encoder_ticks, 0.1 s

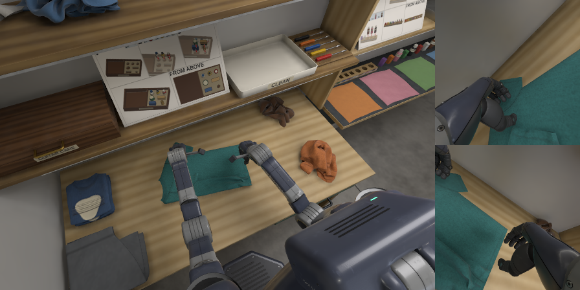R joints 2 22 -17 88 -10 -76 27, 557 -151 101, 0 0 -100, 98 -21 0, 36, tips 15 21 124, 21 72 125, 4 73 125, -12 73 122, -28 75 109. L joints -7 49 0 37 4 -49 -6, 702 107 58, 0 0 -100, -98 20 0, 36, tips 15 -21 124, 21 -73 125, 4 -72 125, -13 -73 122, -28 -75 109. Torso joints 676. Base. Camera 98 188 1063, 50 -22 -84, -42 -91 -1
2076,2300,1849,3054,1932,1178,2355,36,15,21,124,21,72,125,4,73,125,-12,73,122,-28,75,109,1965,2607,2049,2473,2089,1486,1980,36,15,-21,124,21,-73,125,4,-72,125,-13,-73,122,-28,-75,109,676,0,0,2048

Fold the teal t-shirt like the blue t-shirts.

2077,2300,1849,3053,1932,1179,2354,36,15,20,124,21,72,125,4,73,125,-13,73,122,-27,75,109,1965,2609,2049,2469,2089,1487,1979,37,15,-21,124,22,-73,125,4,-72,125,-13,-73,122,-28,-75,109,676,2,0,2048
